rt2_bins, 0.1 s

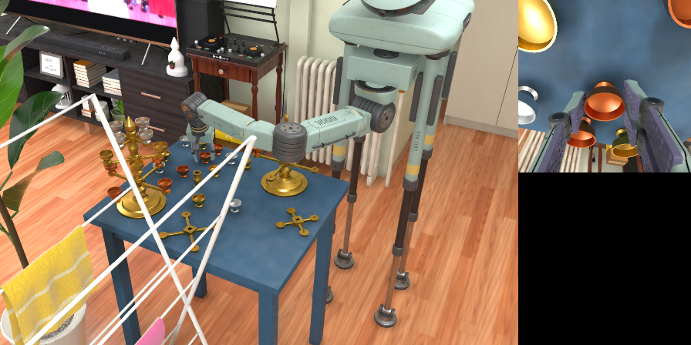R 431 -525 32, -29 -11 -95, 35 -94 0, 40. Base. Camera 1770 405 1044, -73 -39 -56, -47 88 0

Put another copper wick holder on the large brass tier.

0 128 128 130 128 128 128 190 128 128 128
